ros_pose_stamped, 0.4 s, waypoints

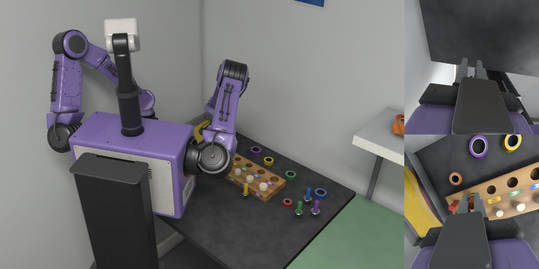R 567 -176 94, 26 -21 -94, -62 -78 0, 15. L 361 100 168, 0 0 -100, -48 -88 0, 20. Base. Camera -874 -492 1159, 79 24 -57, 28 -96 -2
right_pose: {position: {x: 0.5667, y: -0.1761, z: 0.0942}, orientation: {x: 0.930, y: -0.325, z: 0.161, w: 0.056}}
right_gripper: {position: 0.0151}
left_pose: {position: {x: 0.3610, y: 0.1004, z: 0.1677}, orientation: {x: -0.969, y: 0.246, z: 0.000, w: 0.000}}
left_gripper: {position: 0.0202}
base: {forward: 0.0000, left: 0.0000, turn_left: 0.000}

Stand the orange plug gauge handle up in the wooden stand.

right_pose: {position: {x: 0.5664, y: -0.1753, z: 0.0910}, orientation: {x: 0.930, y: -0.324, z: 0.161, w: 0.055}}
right_gripper: {position: 0.0084}
left_pose: {position: {x: 0.3607, y: 0.1000, z: 0.1679}, orientation: {x: -0.969, y: 0.246, z: 0.000, w: 0.000}}
